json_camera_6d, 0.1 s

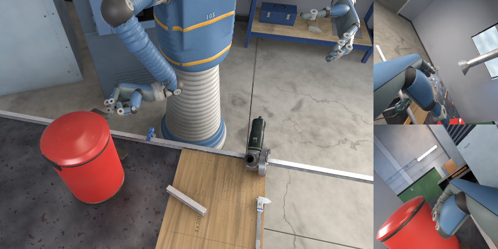R -327 -38 1179, -56 79 -27, -83 -53 19, 0, tips 37 70 129, 32 77 198, 11 70 120, -19 65 107. L 512 -352 1060, -88 41 -23, -47 -82 33, 154, tips 26 17 196, 37 -167 199, 7 -168 200, -22 -169 194. Camera 2071, 0 -62 -78
{"right": {"position": [-0.327, -0.038, 1.179], "rotation": [-0.011, -0.328, -0.945, -0.829, -0.525, 0.192], "gripper": 0.000, "thumb": [0.037, 0.070, 0.129], "index": [0.032, 0.077, 0.198], "middle": [0.011, 0.070, 0.120], "ring": [-0.019, 0.065, 0.107]}, "left": {"position": [0.512, -0.352, 1.060], "rotation": [0.054, -0.400, -0.915, -0.468, -0.820, 0.331], "gripper": 0.154, "thumb": [0.026, 0.017, 0.196], "index": [0.037, -0.167, 0.199], "middle": [0.007, -0.168, 0.200], "ring": [-0.022, -0.169, 0.194]}}

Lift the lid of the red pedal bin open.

{"right": {"position": [-0.327, -0.040, 1.176], "rotation": [-0.016, -0.340, -0.940, -0.820, -0.534, 0.206], "gripper": 0.000, "thumb": [0.038, 0.071, 0.129], "index": [0.032, 0.077, 0.198], "middle": [0.010, 0.070, 0.120], "ring": [-0.019, 0.065, 0.107]}, "left": {"position": [0.512, -0.353, 1.059], "rotation": [0.053, -0.399, -0.915, -0.468, -0.820, 0.331], "gripper": 0.154, "thumb": [0.026, 0.017, 0.196], "index": [0.037, -0.167, 0.199], "middle": [0.007, -0.168, 0.200], "ring": [-0.022, -0.169, 0.194]}}
